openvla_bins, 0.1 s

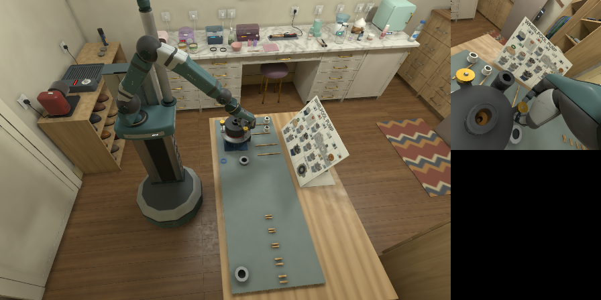R 107 -117 1176, 0 63 78, 99 9 -7, 16, tips 17 26 124, 15 68 126, 7 45 69. Base. Camera 1921, 0 -63 -78

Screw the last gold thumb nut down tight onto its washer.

128 128 128 128 128 128 31 124 131 128 132 126 128 128 128 128 128 128 128
